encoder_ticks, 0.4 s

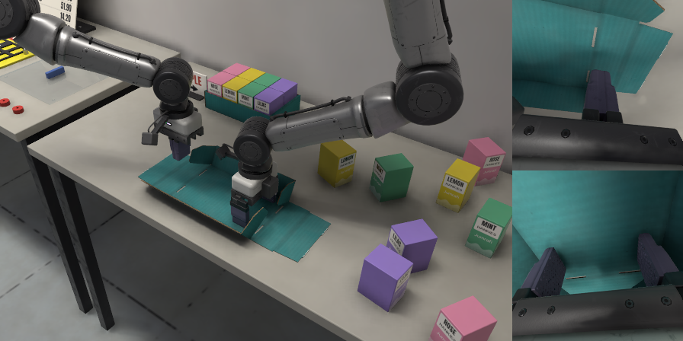R joints 15 25 -116 95 3 -66 21, 10 -101 14, 0 0 -100, 100 1 0, 88. L joints -39 19 -48 110 -18 -71 55, -8 88 90, 0 0 -100, -1 100 0, 0. Torso joints 632. Base. Camera -612 -553 715, 64 46 -62, 59 -81 1
2215,2329,729,3124,2084,1296,2291,88,1599,2269,1507,3301,1842,1245,2673,0,632,0,0,2048

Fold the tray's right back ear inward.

2212,2322,730,3100,2086,1313,2291,88,1498,2325,1501,3252,1757,1374,2767,0,631,0,0,2048
